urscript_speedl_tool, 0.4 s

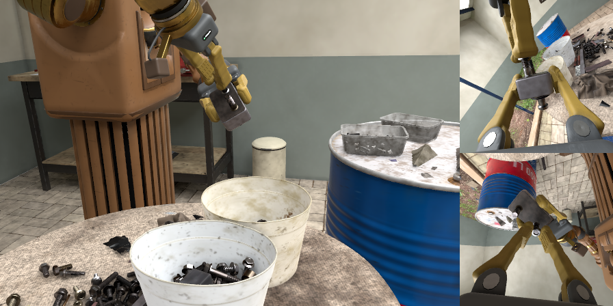R -25 90 650, 36 74 57, -71 -18 68, 13. L -8 137 665, 11 10 -99, -88 48 -5, 45. Camera 341, -1 32 95, 100 3 0

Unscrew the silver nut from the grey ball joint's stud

speedl(in_tool([-0.001, 0.000, 0.001, 0.00, 0.00, 1.88]), a=5) # right
rq_move(193) # right
speedl(in_tool([0.000, 0.000, 0.000, 0.00, 0.00, 0.00]), a=5) # left
rq_move(171) # left
